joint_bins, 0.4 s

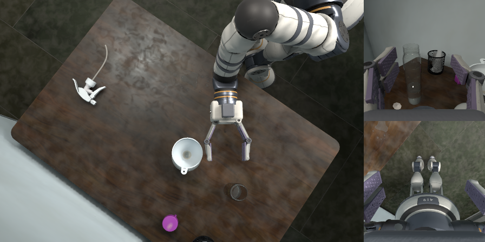R joints 156 9 92 85 -43 -101 82, 281 17 343, 0 0 -100, 0 -100 0, 120. L joints 155 -3 -8 134 78 81 -1, 329 476 207, 15 99 -1, 99 -15 1, 84. Torso joints 401. Camera 464 516 1252, -3 -14 -99, -99 16 0

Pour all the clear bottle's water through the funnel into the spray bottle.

128 128 128 129 128 128 128 255 102 144 106 128 100 127 160 178 128
